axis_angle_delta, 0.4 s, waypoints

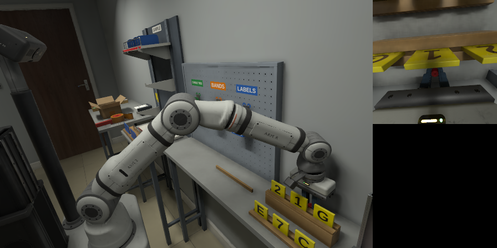R 675 -274 20, 11 2 -99, -13 99 1, 16. Base. Camera 170 -624 543, 32 88 -35, 92 -38 -13

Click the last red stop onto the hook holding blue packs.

position: -3.7 2.1 9.5; rotation: -0.58 -0.01 0.82 20.2; gripper: 0.0
base: 0.0 0.0 0.0
